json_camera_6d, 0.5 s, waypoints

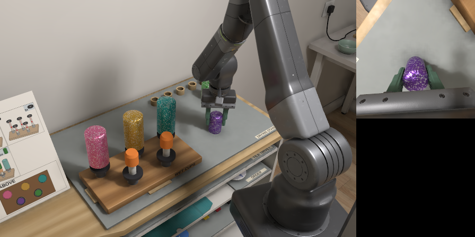R 130 10 1280, -3 79 62, -100 -4 0, 44. Base. Camera 839, 3 -79 -62
{"arm": {"position": [0.130, 0.010, 1.280], "rotation": [-0.022, 0.615, -0.788, -0.999, -0.037, -0.001], "gripper": 0.044}, "base": [0.000, 0.000, 0.000]}

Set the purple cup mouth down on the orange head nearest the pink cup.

{"arm": {"position": [0.118, -0.037, 1.225], "rotation": [-0.022, 0.616, -0.788, -0.999, -0.037, -0.001], "gripper": 0.043}, "base": [0.000, 0.000, 0.000]}
